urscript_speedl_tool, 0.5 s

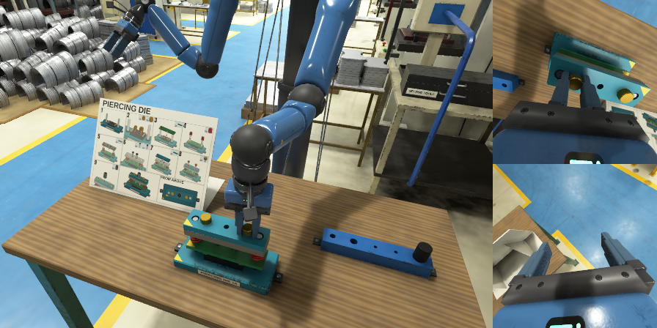R -507 297 1161, -58 69 -43, -60 0 80, 94. L 16 500 459, 0 100 0, -98 0 18, 24. Base. Camera 650, 1 57 82, 100 -3 0

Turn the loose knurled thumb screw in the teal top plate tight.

speedl(in_tool([0.000, 0.000, 0.000, 0.00, 0.00, 0.00]), a=5) # right
rq_move(0) # right
speedl(in_tool([0.001, -0.001, 0.002, 0.00, 0.00, -0.24]), a=5) # left
rq_move(159) # left
set_base([0.000, 0.000, 0.000])
